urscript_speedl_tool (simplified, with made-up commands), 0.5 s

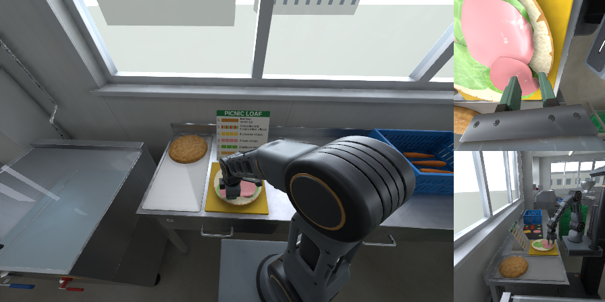R 19 580 321, -1 100 2, 9 2 -100, 34. Base. Camera 648, 0 72 70, 100 0 0

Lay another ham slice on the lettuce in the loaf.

speedl(in_tool([0.121, -0.019, -0.053, 0.00, 0.01, -0.22]), a=5)
rq_move(163)
set_base([0.000, 0.000, 0.000])
